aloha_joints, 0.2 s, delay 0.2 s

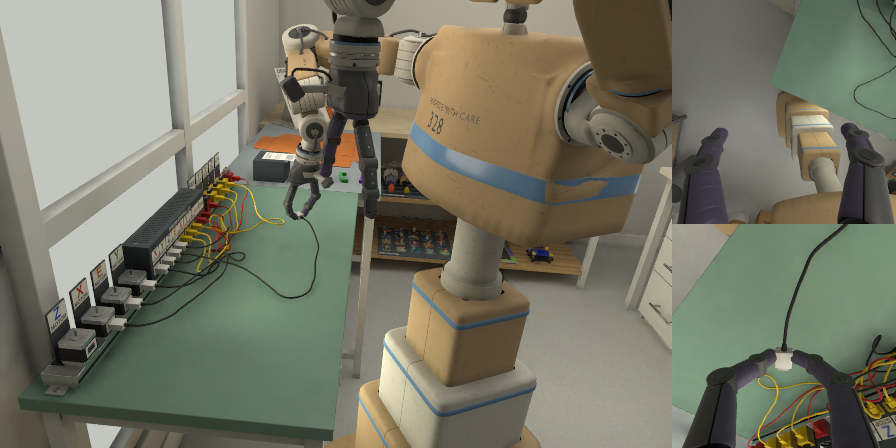R joints 95 53 -121 133 -76 -21 147, 265 -367 87, 6 -16 -99, 93 37 0, 14, tips 0 -16 145, 0 15 146. L joints 140 13 -119 97 -69 46 -100, 377 161 363, 0 0 -100, 0 -100 0, 126, tips 0 75 146, 0 -74 147. Torso joints 553. Base. Camera 623 712 583, -36 -84 -42, -93 37 5
[2.448, 0.230, -2.079, 1.690, -1.202, 0.798, -1.750, 1.00, 0.000, 0.075, 0.146, 0.000, -0.074, 0.147, 1.664, 0.931, -2.108, 2.321, -1.330, -0.374, 2.562, 0.11, 0.000, -0.016, 0.145, 0.000, 0.015, 0.146, 0.553, 0.000, 0.000, 0.000]

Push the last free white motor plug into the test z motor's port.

[2.447, 0.230, -2.080, 1.689, -1.202, 0.798, -1.752, 1.00, 0.000, 0.075, 0.146, 0.000, -0.074, 0.147, 1.662, 0.926, -2.108, 2.320, -1.330, -0.375, 2.566, 0.00, 0.000, 0.002, 0.137, 0.000, -0.011, 0.133, 0.553, 0.001, 0.000, 0.021]
